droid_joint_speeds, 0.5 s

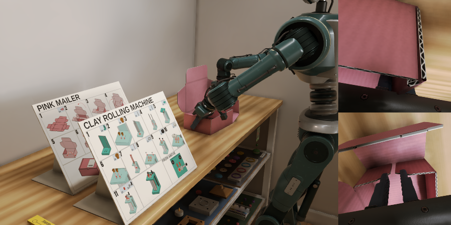R joints 57 33 -76 97 62 -88 -22, 444 -127 77, 3 0 -100, -99 13 -3, 21. L joints 49 29 -83 97 23 -68 69, 490 81 26, 53 -6 -85, 14 99 1, 9. Torso joints 468. Base. Camera -159 1498 570, 46 -84 -30, -87 -49 2

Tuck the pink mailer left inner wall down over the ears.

[0.02, 0.00, 0.02, 0.03, 0.01, -0.03, 0.02, 0.80, 0.04, 0.07, 0.06, 0.15, 0.08, -0.05, -0.03, 0.74, -0.001, 0.000, -0.001, -0.002]
